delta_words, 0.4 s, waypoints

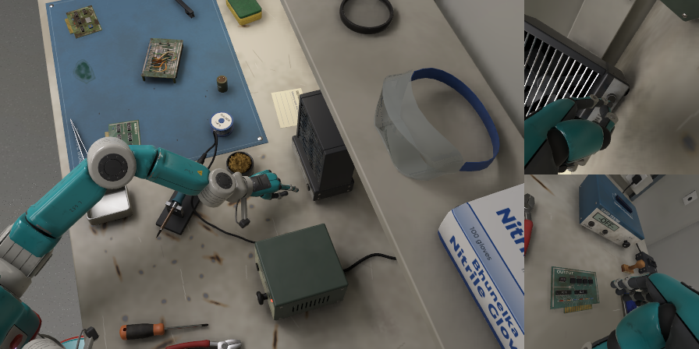R -230 949 144, 0 100 0, 88 0 -47, 63, tips 10 -8 81, 14 69 82, 3 70 83, -8 70 80, -19 69 68. L 29 1049 570, 33 93 17, -87 37 -32, 0, tips 21 -52 62, 19 -72 80, 4 -26 42, -7 -25 39, -15 -25 36. Camera 1062, 0 86 51, 100 0 0

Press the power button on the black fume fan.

R right 0 tipaway 0 L right 17 down 6 away 8 tipaway 0t501500499i500500500m500500500r500500500l500500500
